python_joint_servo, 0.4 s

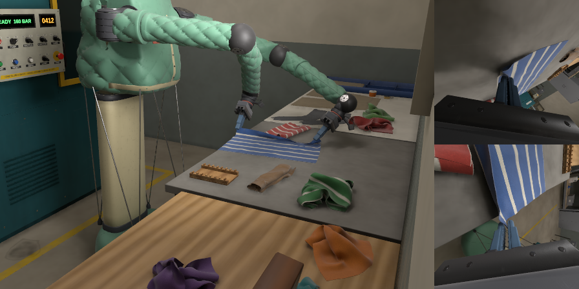R joints 89 -12 -125 99 96 -96 107, 481 159 832, 4 -67 -74, 4 -74 67, 8. L joints 71 35 -91 65 124 -81 15, 853 202 834, -42 -55 -72, 5 -81 59, 2. Torso joints 756. Base. Camera 1350 -1549 1393, -47 82 -32, 86 51 2
right.servo_j([1.554, -0.213, -2.178, 1.723, 1.673, -1.675, 1.869])
right.gripper.move(0.008)
left.servo_j([1.233, 0.619, -1.586, 1.134, 2.164, -1.422, 0.264])
left.gripper.move(0.002)
torso.move(0.756)
base.move(0.000, 0.000, 0.000)

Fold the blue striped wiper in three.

right.servo_j([1.554, -0.213, -2.178, 1.722, 1.675, -1.677, 1.867])
right.gripper.move(0.009)
left.servo_j([1.232, 0.618, -1.585, 1.133, 2.165, -1.424, 0.263])
left.gripper.move(0.009)
